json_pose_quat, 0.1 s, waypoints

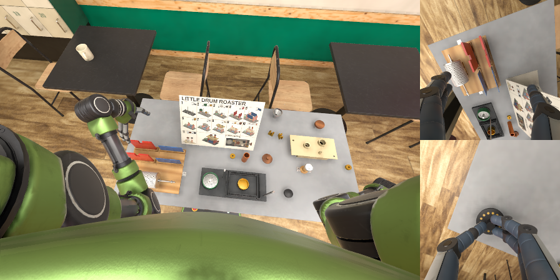R 199 -710 22, 0 0 -100, 85 53 0, 7, tips 0 -14 145, 12 10 147, -12 10 147. L 423 354 285, 0 0 -100, 92 -40 0, 126, tips 0 75 145, 12 -74 147, -12 -74 147. Base. Camera 92 4 957, 40 4 -91, 10 -100 0
{"right": {"position": [0.199, -0.710, 0.022], "rotation": [0.001, -0.485, -0.875, -0.001], "gripper": 0.007, "thumb": [0.000, -0.014, 0.145], "index": [0.012, 0.010, 0.147], "middle": [-0.012, 0.010, 0.147]}, "left": {"position": [0.423, 0.354, 0.285], "rotation": [0.001, 0.837, 0.548, 0.000], "gripper": 0.126, "thumb": [0.000, 0.075, 0.145], "index": [0.012, -0.074, 0.147], "middle": [-0.012, -0.074, 0.147]}, "base": [0.000, 0.000, 0.000]}

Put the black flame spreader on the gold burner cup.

{"right": {"position": [0.199, -0.710, 0.023], "gripper": 0.000, "thumb": [0.000, -0.007, 0.142], "index": [0.012, 0.006, 0.145], "middle": [-0.012, 0.006, 0.145]}, "left": {"rotation": [0.001, 0.838, 0.545, 0.002]}, "base": [-0.001, -0.001, 0.000]}
